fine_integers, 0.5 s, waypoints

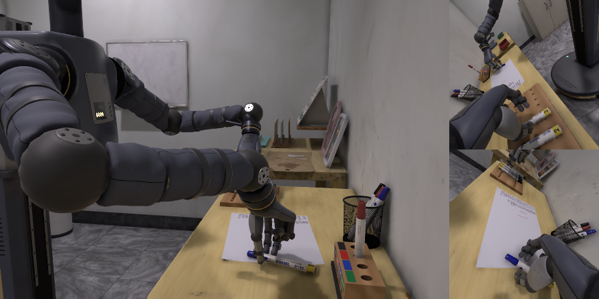R 505 -136 19, 0 0 -100, 48 88 0, 28, tips 15 25 124, 24 68 125, 6 68 125, -10 40 66, -21 39 60. L 449 320 73, 0 0 -100, 11 99 0, 28, tips 15 -26 124, 24 -69 125, 6 -69 125, -10 -40 66, -22 -39 60. Base. Camera 473 -866 354, -7 98 -16, 100 7 0
50518,-13574,1945,7685,30409,-13,2796,1511,2495,12374,2416,6790,12493,620,6793,12516,-999,4009,6605,-2119,3896,5963,44941,31973,7275,1742,31343,18,2792,1501,-2564,12436,2385,-6851,12526,626,-6861,12513,-958,-4029,6584,-2162,-3923,5984,0,0,0

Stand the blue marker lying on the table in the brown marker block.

50535,-13562,1526,7683,30404,-9,2088,1511,2795,12374,2416,6390,12493,620,6293,12516,-1005,4023,6525,-2092,3888,5967,44943,31977,7277,1741,31342,19,2801,1498,-2513,12439,2385,-6914,12510,709,-6899,12505,-962,-4079,6536,-2148,-3925,5992,2,1,-2
